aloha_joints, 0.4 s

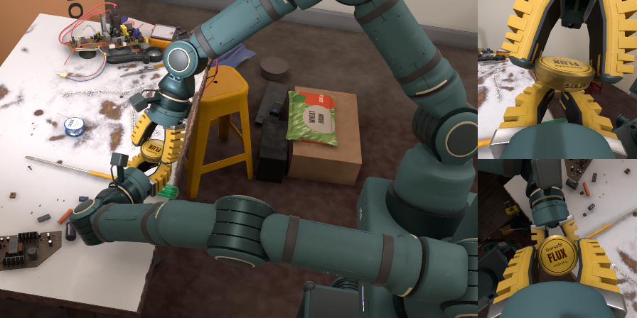R joints -13 38 -15 96 21 35 104, 623 -105 155, 22 39 -89, 87 -50 0, 54. L joints -2 83 7 49 56 90 55, 618 -116 104, -41 -91 0, -91 41 0, 10. Torso joints 28. Camera 425 721 965, 2 -72 -70, -99 -13 10
[-0.035, 1.454, 0.127, 0.852, 0.974, 1.565, 0.952, 0.11, -0.234, 0.669, -0.267, 1.678, 0.373, 0.615, 1.807, 0.62, 0.028]

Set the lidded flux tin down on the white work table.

[-0.035, 1.454, 0.127, 0.851, 0.974, 1.565, 0.952, 0.10, -0.243, 0.660, -0.274, 1.672, 0.368, 0.631, 1.818, 0.51, 0.028]
